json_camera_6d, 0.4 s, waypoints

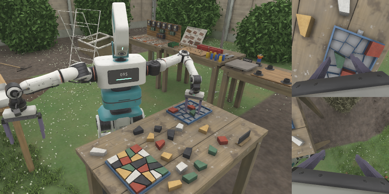R -576 201 1048, -1 88 47, -95 14 -29, 128. L 343 109 1589, -1 89 46, -93 -18 33, 82. Base. Camera 873, 1 -88 -47
{"right": {"position": [-0.576, 0.201, 1.048], "rotation": [0.318, 0.446, -0.837, -0.948, 0.137, -0.288], "gripper": 0.128}, "left": {"position": [0.343, 0.109, 1.589], "rotation": [-0.377, 0.422, -0.825, -0.926, -0.183, 0.329], "gripper": 0.082}, "base": [0.000, 0.000, 0.000]}

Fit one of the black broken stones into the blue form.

{"right": {"position": [-0.576, 0.201, 1.048], "rotation": [0.318, 0.446, -0.837, -0.948, 0.136, -0.288], "gripper": 0.128}, "left": {"position": [0.313, 0.096, 1.553], "rotation": [-0.541, 0.380, -0.750, -0.841, -0.259, 0.475], "gripper": 0.082}, "base": [0.000, 0.000, 0.000]}
